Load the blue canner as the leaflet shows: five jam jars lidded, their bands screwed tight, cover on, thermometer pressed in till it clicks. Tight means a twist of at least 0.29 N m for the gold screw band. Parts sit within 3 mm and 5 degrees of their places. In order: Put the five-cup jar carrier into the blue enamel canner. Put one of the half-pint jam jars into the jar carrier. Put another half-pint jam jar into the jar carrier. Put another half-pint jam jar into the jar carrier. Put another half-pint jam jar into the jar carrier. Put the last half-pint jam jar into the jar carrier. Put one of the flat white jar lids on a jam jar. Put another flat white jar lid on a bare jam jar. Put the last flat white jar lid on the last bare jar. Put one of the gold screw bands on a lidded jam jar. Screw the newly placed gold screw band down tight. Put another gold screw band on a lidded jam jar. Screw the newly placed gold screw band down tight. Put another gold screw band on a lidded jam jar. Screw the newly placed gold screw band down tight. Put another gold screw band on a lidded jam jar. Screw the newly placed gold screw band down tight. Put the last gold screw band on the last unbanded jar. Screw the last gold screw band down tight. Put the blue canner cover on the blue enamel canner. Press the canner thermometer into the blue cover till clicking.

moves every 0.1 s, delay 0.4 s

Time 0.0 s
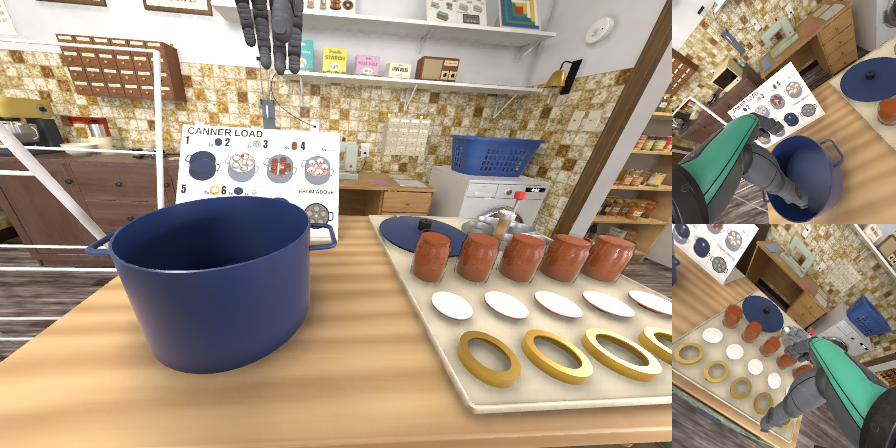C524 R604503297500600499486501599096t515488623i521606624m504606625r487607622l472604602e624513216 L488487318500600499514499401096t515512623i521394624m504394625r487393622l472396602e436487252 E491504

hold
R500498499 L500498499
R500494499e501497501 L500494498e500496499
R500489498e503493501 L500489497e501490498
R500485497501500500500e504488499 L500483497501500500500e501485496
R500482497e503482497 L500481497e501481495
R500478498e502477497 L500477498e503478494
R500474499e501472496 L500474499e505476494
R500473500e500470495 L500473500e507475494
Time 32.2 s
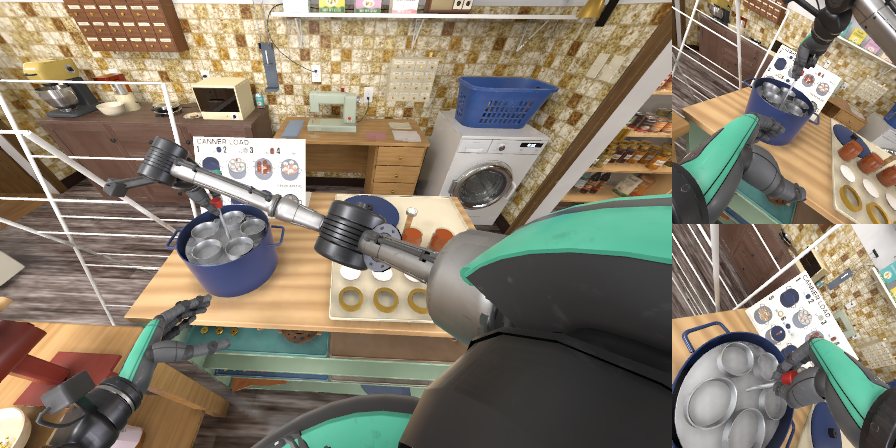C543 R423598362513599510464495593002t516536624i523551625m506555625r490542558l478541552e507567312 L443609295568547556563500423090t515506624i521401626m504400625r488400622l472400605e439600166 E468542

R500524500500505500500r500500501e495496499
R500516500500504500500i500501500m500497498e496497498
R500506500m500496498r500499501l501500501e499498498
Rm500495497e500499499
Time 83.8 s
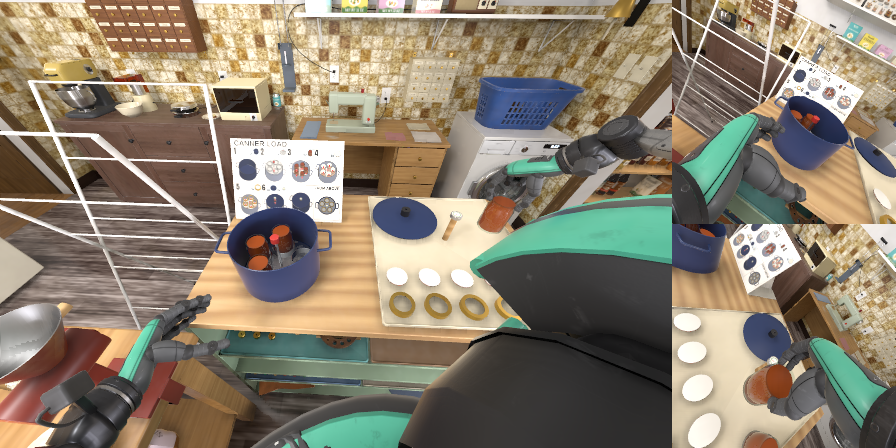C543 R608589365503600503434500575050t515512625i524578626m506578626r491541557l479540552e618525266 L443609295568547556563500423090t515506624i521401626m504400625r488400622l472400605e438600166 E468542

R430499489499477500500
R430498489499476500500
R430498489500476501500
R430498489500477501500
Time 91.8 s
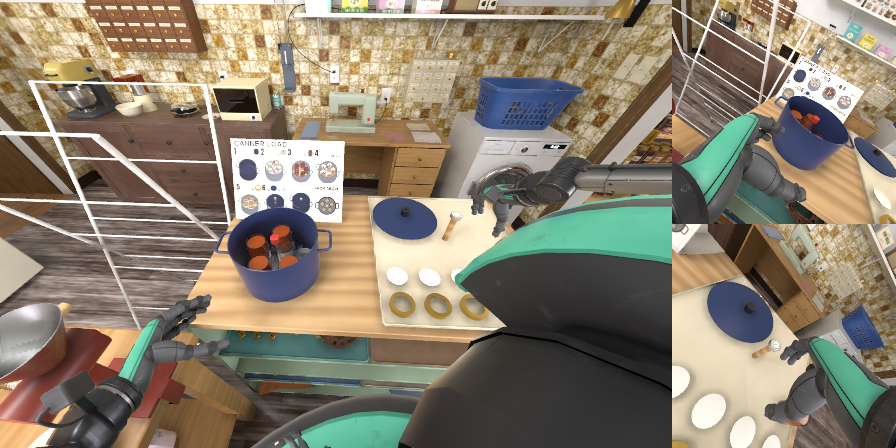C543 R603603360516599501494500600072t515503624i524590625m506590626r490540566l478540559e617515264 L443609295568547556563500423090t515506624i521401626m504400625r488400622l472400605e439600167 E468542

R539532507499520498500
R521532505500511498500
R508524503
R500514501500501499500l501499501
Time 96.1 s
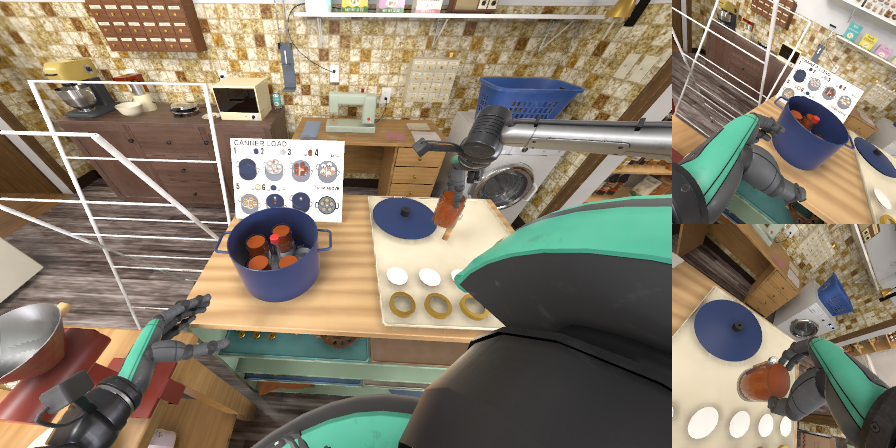C543 R573586365520598494528500596050t515513624i524579625m506578626r490542556l478541551e615522282 L443609295568547556563500423090t515506624i521401626m504400625r488400622l472400605e439600166 E468542

R428498498500489500500e458535546
R428498498500490500500e453531542
R428498498500490500500e447526538
R428500497500489500500e444523532
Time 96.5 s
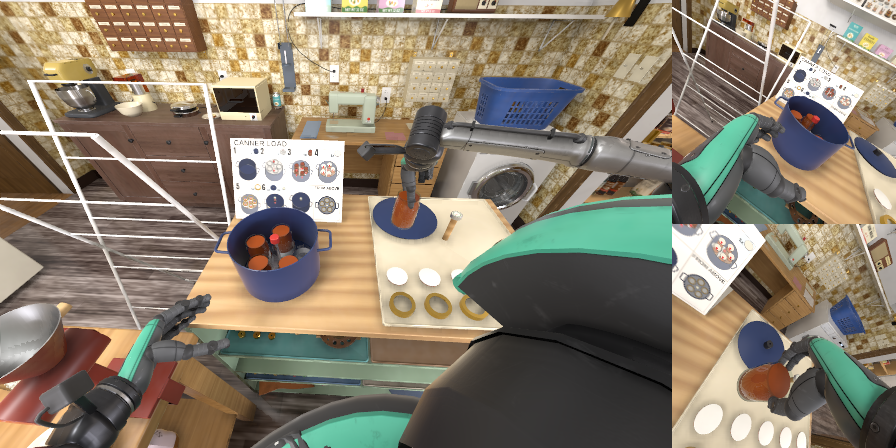C543 R544586364521598497514500599050t515513624i524579625m506578626r490542556l478541551e607535301 L443609295568547556563500423090t515506624i521401626m504400625r488400622l472400605e439600166 E468542

R428499497500489501500e442517527
R430498497500489501500
R436498497501491501500
R445498498501492500500
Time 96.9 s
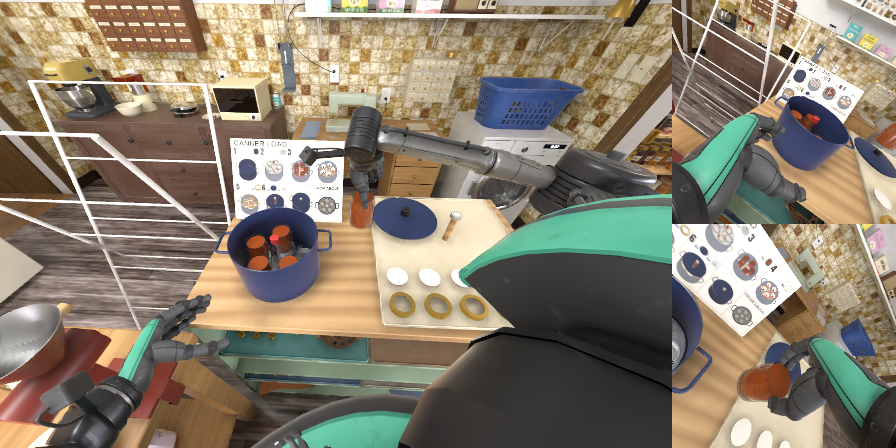C543 R515586364521598500499501600050t515513624i524579625m506578626r490542556l478541551e588549318 L443609295568547556563500423090t515506624i521401626m504400625r488400622l472400605e439600166 E468542

R459499498501494500500
R474499499500495501500
R488499500
R497498500
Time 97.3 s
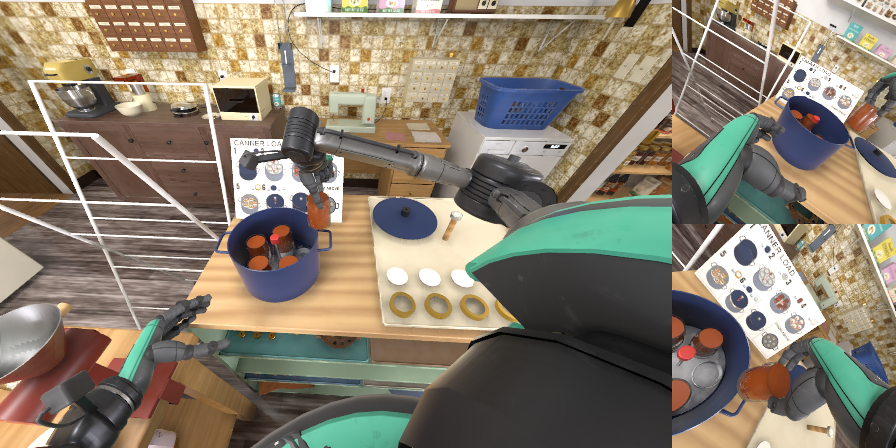C543 R487586363521598503485501599050t515513624i524579625m506578626r490542556l478541551e564555328 L443609295568547556563500423090t515506624i521401626m504400625r488400622l472400605e439600166 E468542

hold
hold
hold
hold
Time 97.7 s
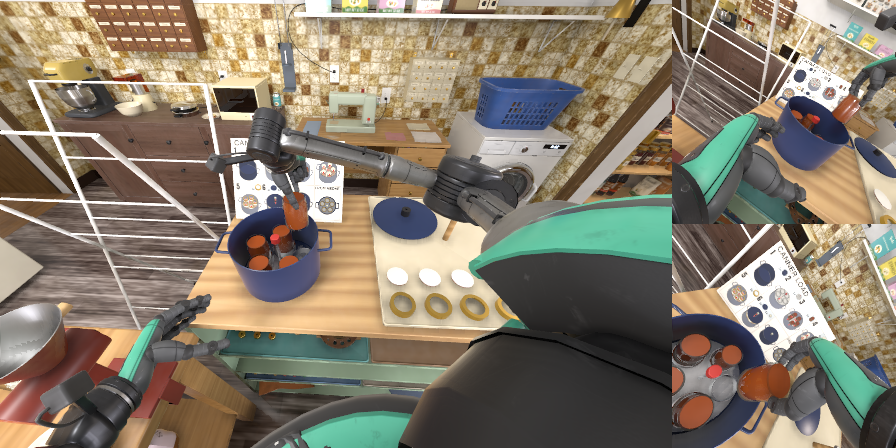C543 R475587363521598504478501598050t515513624i524579625m506578626r490542556l478541551e554556329 L443609295568547556563500423090t515506624i521401626m504400625r488400622l472400605e439600166 E468542

hold
R500507500
R501518500
R502533500500500501500
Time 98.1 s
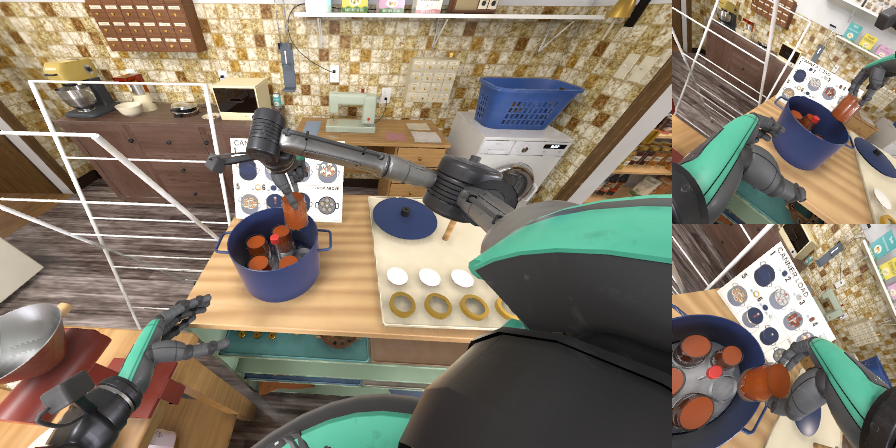C543 R475587363520598504478500598050t515513624i524579625m506578626r490542556l478541551e554556329 L443609295568547556563500423090t515506624i521401626m504400625r488400622l472400605e439600166 E468542

R502544500e508513495
R501552500499500501500
R501554500
R500547500500500501500
R500536500
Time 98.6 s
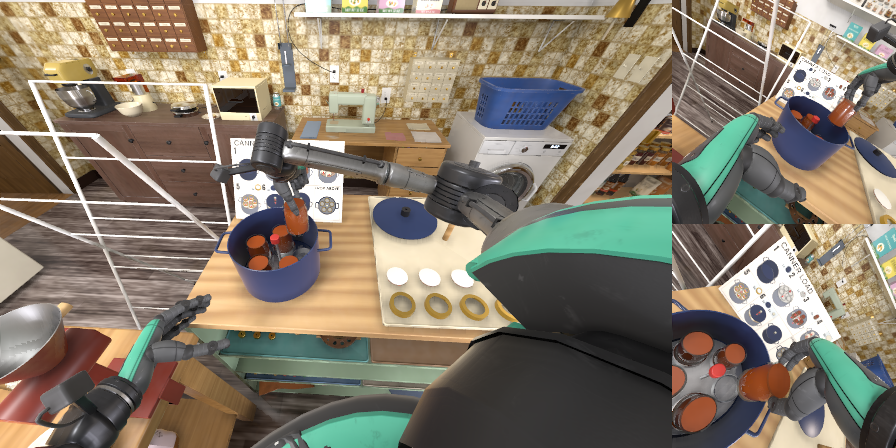C543 R475594363520598504478500598050t515513624i524579625m506578626r490542556l478541551e555559328 L443609295568547556563500423090t515506624i521401626m504400625r488400622l472400605e439600166 E468542

R500523500
R500516499
R500512499
R500511499
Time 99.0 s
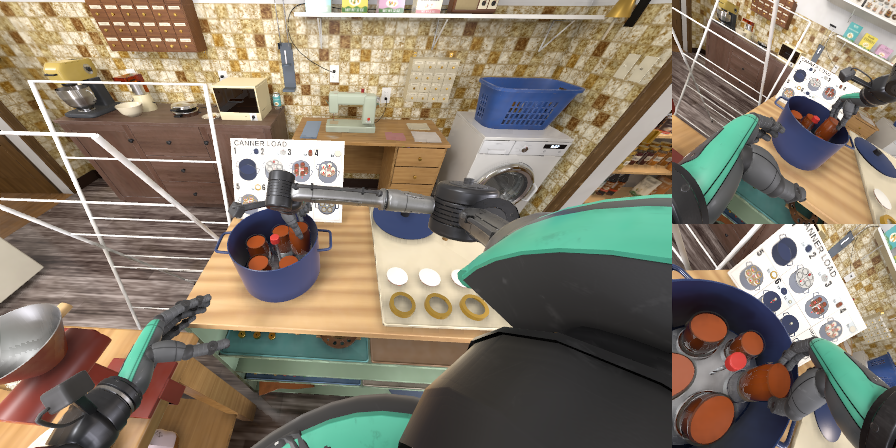C543 R475615363519598503478501598050t515513624i524579625m506578626r490542556l478541551e557566325 L443609295568547556563500423090t515506624i521401626m504400625r488400622l472400605e439600166 E468542

R500511500
R500510500
R500506500
hold
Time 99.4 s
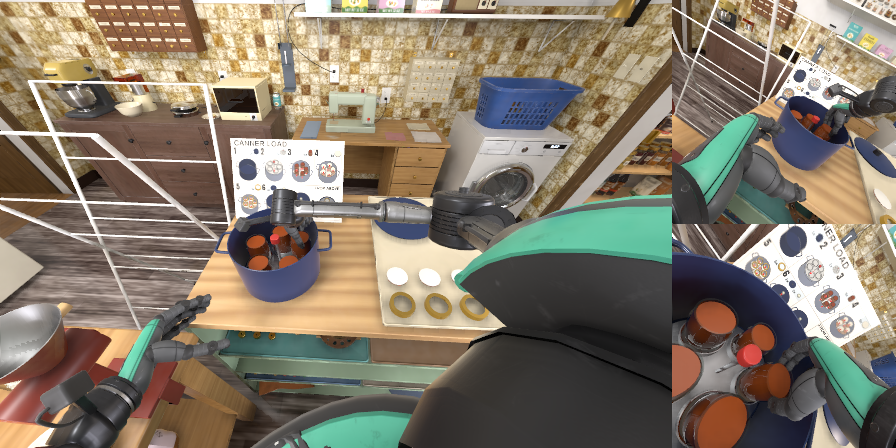C543 R475623363519598503478501598050t515513624i524579625m506578626r490542556l478541551e556569324 L443609295568547556563500423090t515506624i521401626m504400625r488400622l472400605e439600166 E468542

hold
hold
Rt501523496i499488498m500489497r500501500
Rt500508499i500496499m500496499r500501500
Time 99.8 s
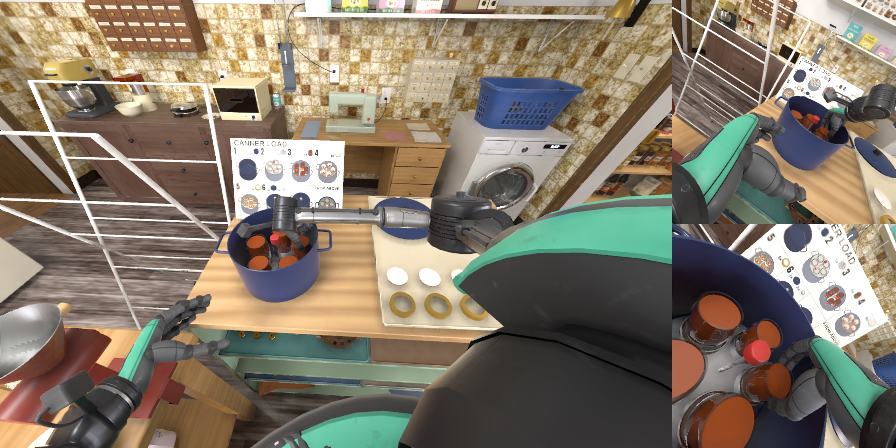C543 R475628363518598504478500598050t514513624i524579625m506578626r490542556l478541551e556570324 L443609295568547556563500423090t515506624i521401626m504400625r488400622l472400605e439600166 E468542

Rt500499500i500501500m500501500r500499500
Rt500499500i500501500m500501500r500499500
Rt500499500i500502500m500502500
Rt500498500i500502500m500502500
Rt500495500i500506500m500506500r500500501l500499501
Rt501494500i499507500m500508500r500498503l501497503
R500499500t501496500i499505500m500506500r500499506l501498505
R500497500t501499500e500496502
R500489500r500500503e501493503
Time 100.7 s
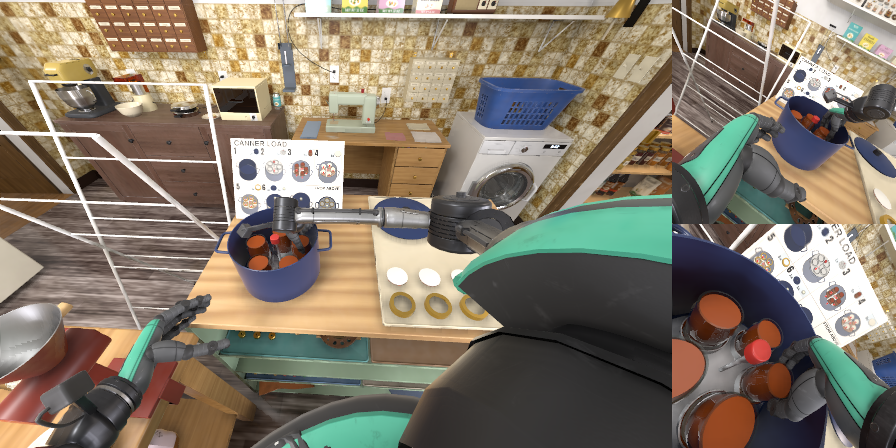C543 R475628363518598504478501598056t514510624i524582625m506581626r490542556l478541551e556570324 L443609295568547556563500423090t515506624i521401626m504400625r488400622l472400605e439600167 E468542

R500478500t500501500r500500502l500501503
R501463500r500500502
R504454501500499500500r500500502l500500503
R521457505499493501500r500500502
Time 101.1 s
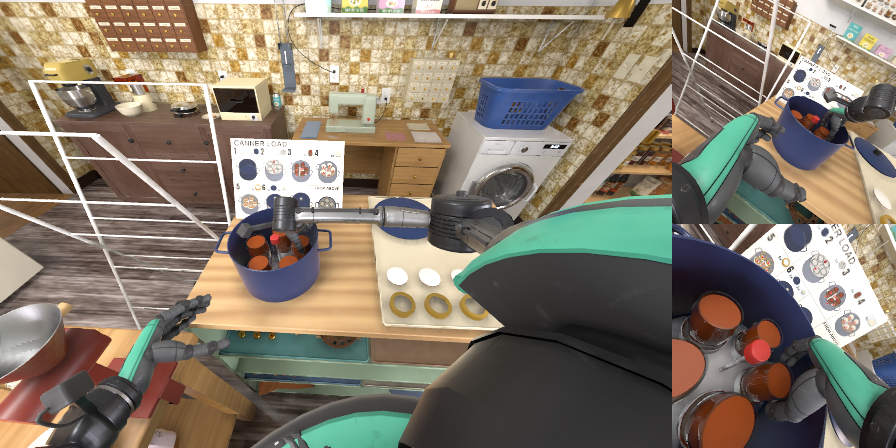C543 R475628363518598503478501598067t515505624i523588625m506588626r490541561l479539555e556570324 L443609295568547556563500423090t515506624i521401626m504400625r488400622l472400605e439600167 E468542

R541469511499487502500t500498500i500502500m500502500r500500502
R557491515499482503500t500497500i500503500m500503500e569475485
R564510516498479503500
R567520512498478503500
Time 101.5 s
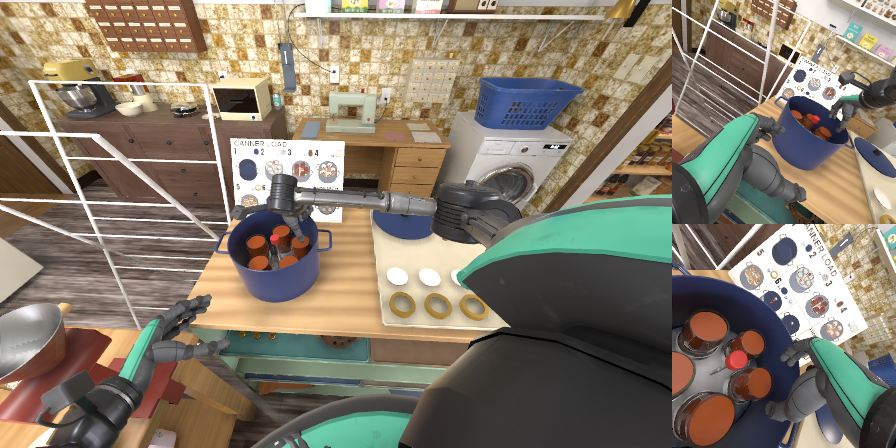C543 R476612363518598504477500597067t515506624i523588625m506588626r490541564l479540559e558566326 L443609295568547556563500423090t515506624i521401626m504400625r488400622l472400605e439600167 E468542

R566522505498478503500
R565522494497479503500
R564521484497479503500
R562520474497480503500
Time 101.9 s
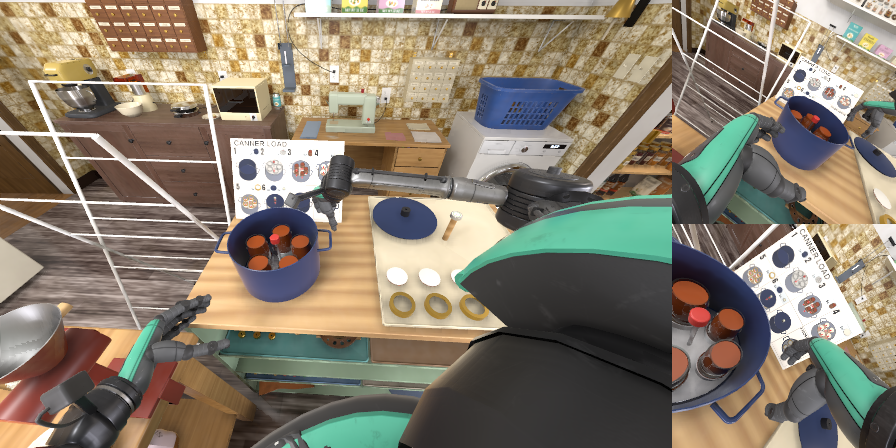C543 R499610369513599506453501588072t515504624i523590625m506590626r490541566l479539559e582556320 L443609295568547556563500423090t515506624i521401626m504400625r488400622l472400605e438600166 E468542

R558521467497481503500
R549522466497484502500
R541524470497487501500
R534528474498489501500
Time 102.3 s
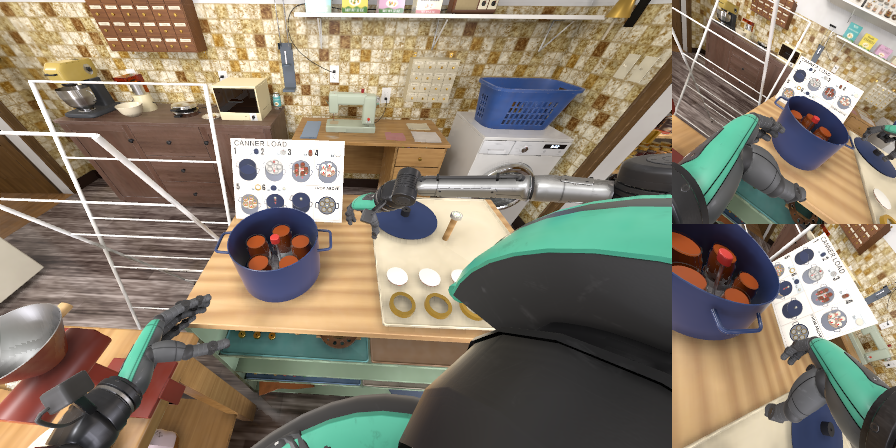C543 R524618366507600506429500570072t515503624i523590625m506591626r490541566l479539559e604542305 L443609295568547556563500423090t515506624i521401626m504400625r488400622l472400605e439600166 E468542

R527535480498492501500
R519537486499494501500
R510531492499496500500
R504520497
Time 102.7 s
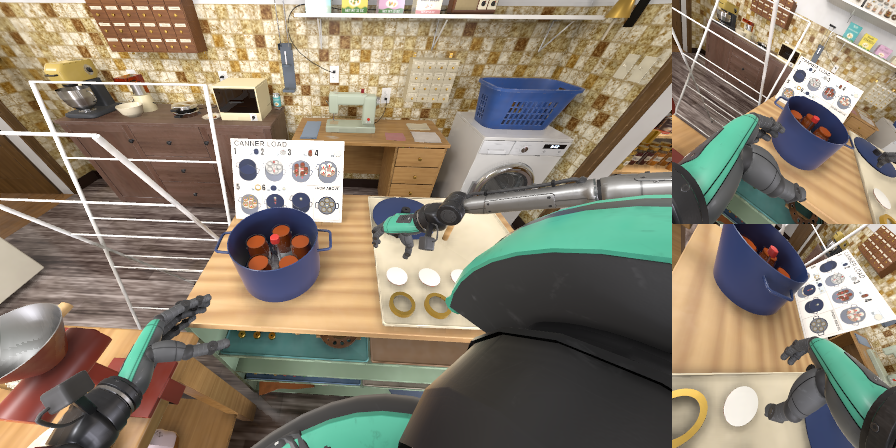C543 R541626354503600505417500555072t515503624i523590625m506591626r490541566l479539559e611529293 L443609295568547556563500423090t515506624i521401626m504400625r488400622l472400605e438600167 E468542

R501510499
hold
hold
R500499500
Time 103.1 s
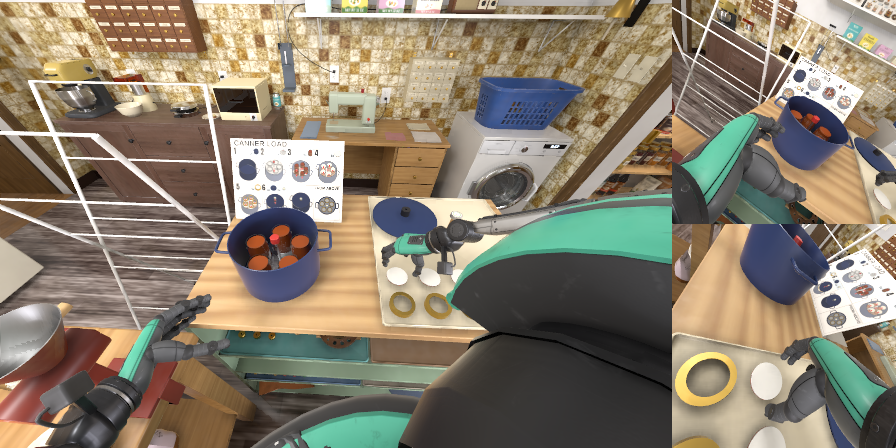C543 R550639348502600503412500548072t515503624i523590625m506591626r490541566l479539559e611532293 L443609295568547556563500423090t515506624i521401626m504400625r488400622l472400605e438600166 E468542

hold
hold
hold
R497500498
R494500496
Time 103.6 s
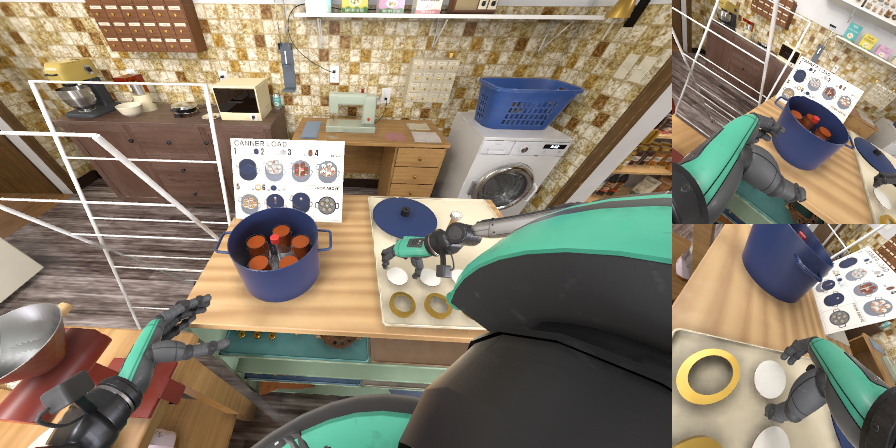C543 R550642348502600503412500547072t515503624i523590625m506591625r490541566l479539559e611533294 L443609295568547556563500423090t515506624i521401626m504400625r488400622l472400605e439600167 E468542

R494499496
hold
hold
hold
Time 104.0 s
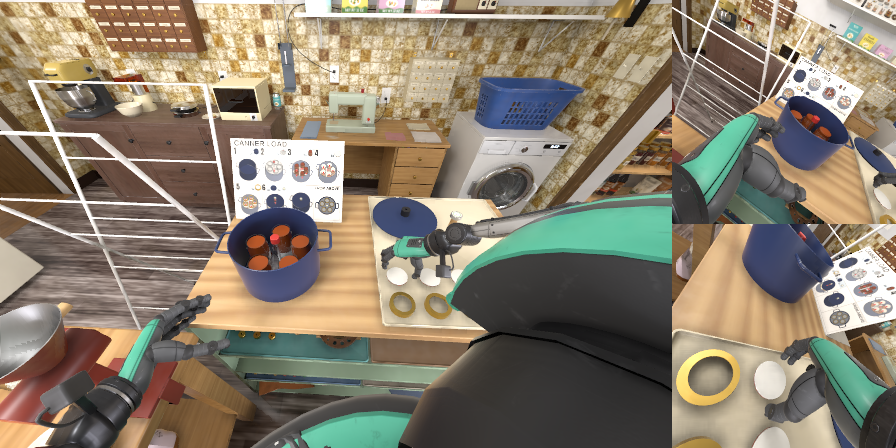C543 R549642347502600503412500547072t515503624i523590625m506591626r490541566l479539559e611533294 L443609295568547556563500423090t515506624i521401626m504400625r488400622l472400605e439600167 E468542

R500502500
R500504500
R500506500
R500506500
R500506500
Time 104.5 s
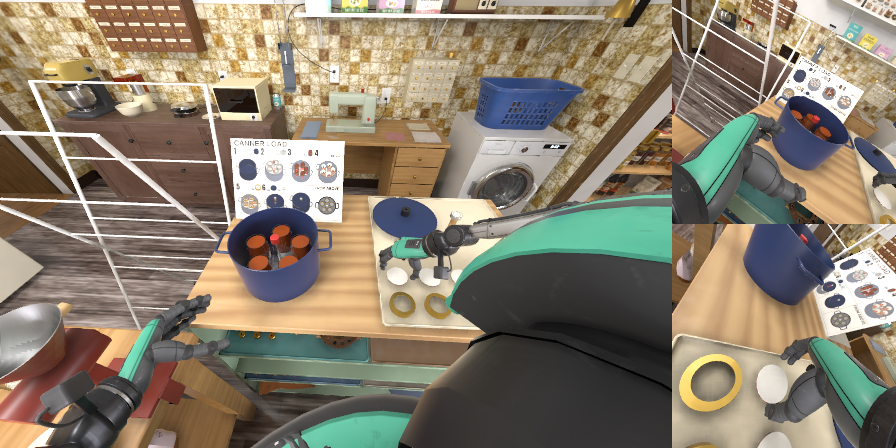C543 R548642346502600503412500547072t515503624i523590625m506591626r490541566l479539559e611533295 L443609295568547556563500423090t515506624i521401626m504400625r488400622l472400605e439600167 E468542

R500505500
R500505500
R500506500
R500506500
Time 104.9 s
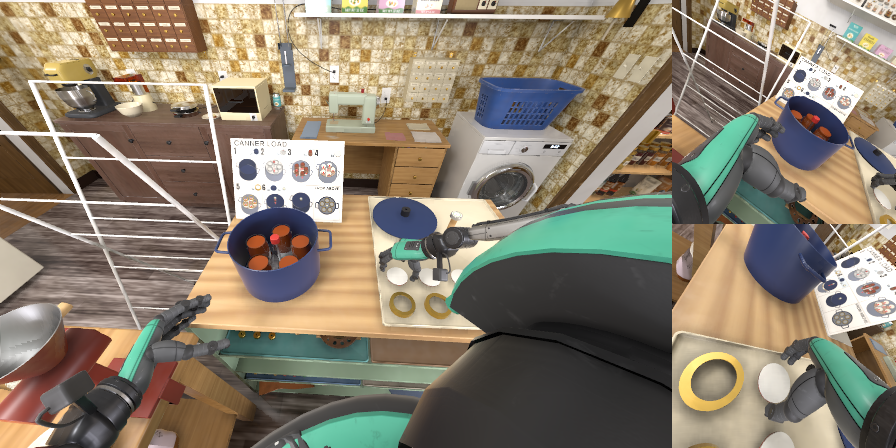C543 R548644346502600503412500548072t515503624i523590625m506591626r490541566l479539559e610534295 L443609295568547556563500423090t515506624i521401626m504400625r488400622l472400605e439600167 E468542

R500506500
R500506500
R500506500
R501499500
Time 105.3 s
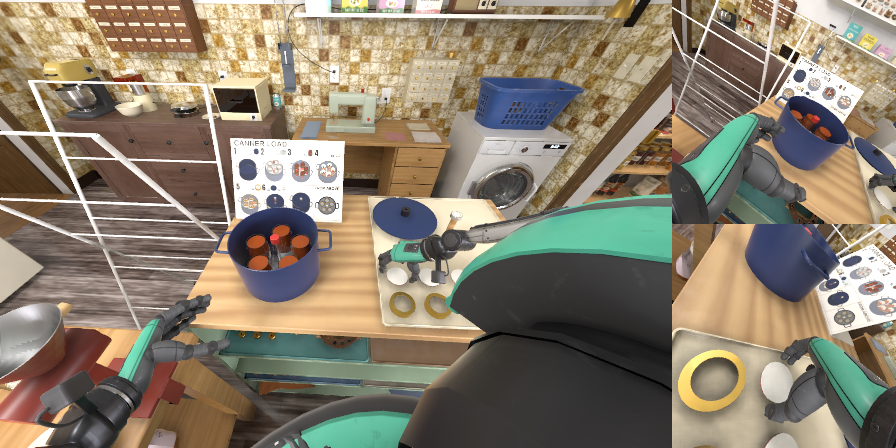C543 R548646346502600503412500548072t515503624i523590625m506591625r490541566l479539559e610536296 L443609295568547556563500423090t515506624i521401626m504400625r488400622l472400605e439600167 E468542

R501499500
hold
hold
hold
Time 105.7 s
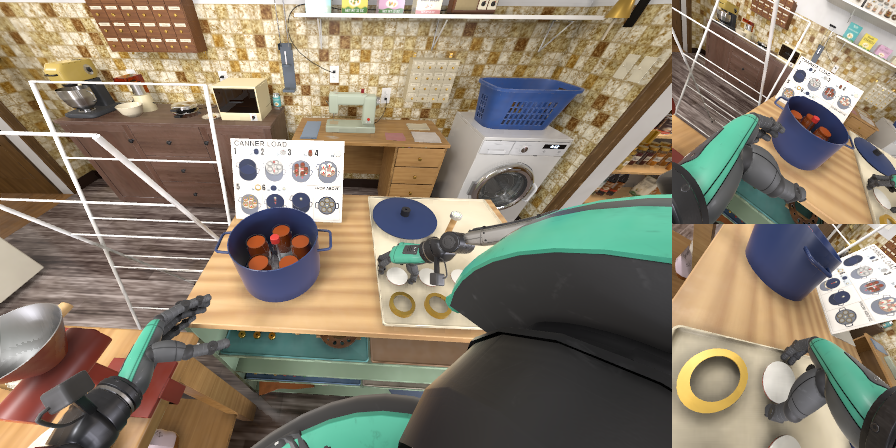C543 R548648347502600504412500548071t515503624i523590625m506590625r490541566l479539559e609537297 L443609295568547556563500423090t515506624i521401626m504400625r488400622l472400605e439600167 E468542

hold
R501498500t500502500i500498500m500499500
R501497500500500501500t500504500i500496500m500497500
R501497500t500506500i500494500m500495500
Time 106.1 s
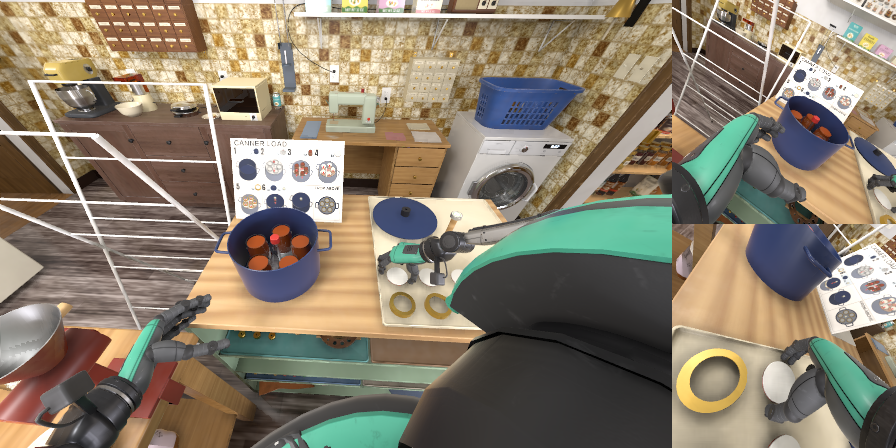C543 R548647346502600503412500547072t515503624i523590625m506590625r490541566l479539559e609536297 L443609295568547556563500423090t515506624i521401626m504400625r488400622l472400605e439600166 E468542

Rt500506500i500494500m500495500
Rt500506500i500495500m500495500
Rt500501500i500499500m500499500
Rt500503500i500498500m500499499r500500499l500500499
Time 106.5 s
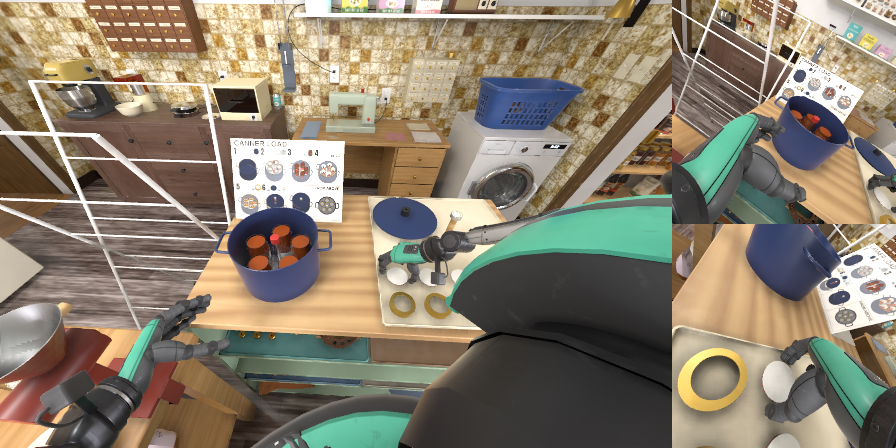C543 R549647346502600503412500547070t515504624i523589625m506590625r490541566l479539559e610536296 L443609295568547556563500423090t515506624i521401626m504400625r488400622l472400605e439600166 E468542

Rr500500498l500500498
Rt500504500i500497500m500499500r500500497
Rl501500498
Rm500499500r500500498
Rt501504500i500497500
R500498500l500501499
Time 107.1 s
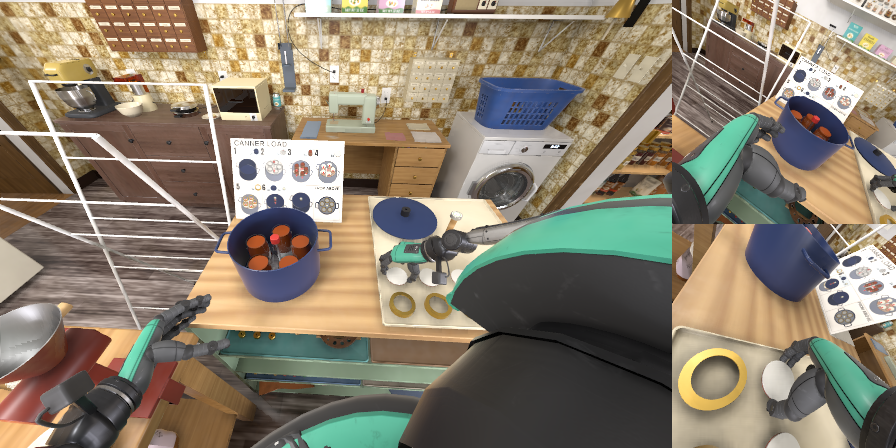C543 R549646346501600503412500547060t515509624i523584625m506584625r490541565l478539559e610536296 L443609295568547556563500423090t515506624i521401626m504400625r488400622l472400605e439600167 E468542

R500490500
R500480500
R500466500
R500454500
R500441501500501500500
